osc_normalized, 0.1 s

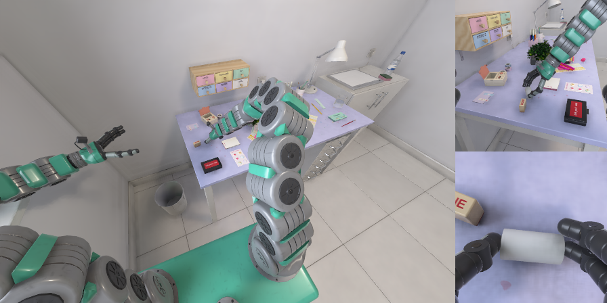R 744 -170 34, 56 32 -77, 60 -80 10, 50, tips 0 -34 145, 12 31 146, -12 35 147. L 578 199 299, 37 -93 -7, -93 -36 -9, 126, tips 0 75 145, 12 -74 147, -12 -74 147. Camera 23 -28 738, 61 -23 -76, -35 -93 0

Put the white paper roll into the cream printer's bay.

[0.000, 0.000, 0.000, 0.000, 0.000, 0.000, 0.49, 0.000, 0.006, 0.000, 0.000, -0.006, 0.000, 0.000, -0.008, -0.001, 0.000, 0.000, 0.000, 0.000, 0.000, 0.000, -1.00, 0.000, 0.000, 0.000, 0.000, 0.000, 0.000, 0.000, 0.000, 0.000]
